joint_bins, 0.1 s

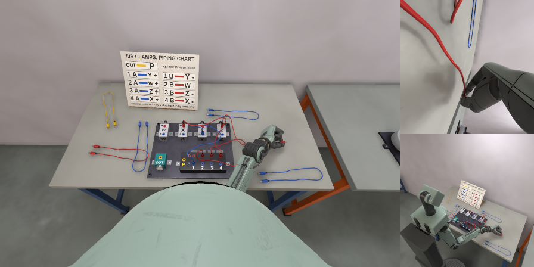R joints 30 5 96 -28 -37 -40, 565 -399 51, 2 -87 -50, 100 1 3, 1, tips 19 42 149, 21 69 151, 8 54 76, -13 52 68. Torso joints 702. Base. Head 0 56. Camera 101 0 810, 56 0 -83, 0 -100 0

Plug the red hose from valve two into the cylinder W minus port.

127 127 132 127 125 129 0 128 128 128 128 128 128 128 128 128 128 128 128 128 128 128 128 128 128
